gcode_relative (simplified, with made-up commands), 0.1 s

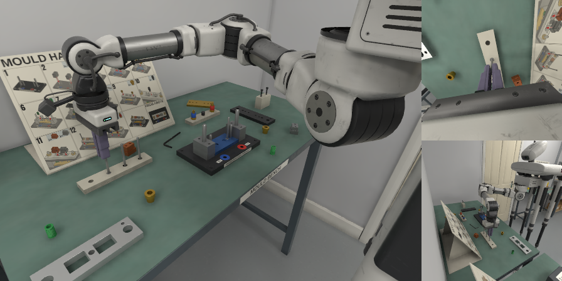R 672 221 77, -1 0 -100, 100 5 -1, 4. Base. Camera 138 403 418, 60 -62 -51, -70 -71 4

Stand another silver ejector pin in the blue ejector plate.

G91 G1 X-0.6 Y-0.8 Z20.2 A0.0 B0.0 C0.0 S0.4
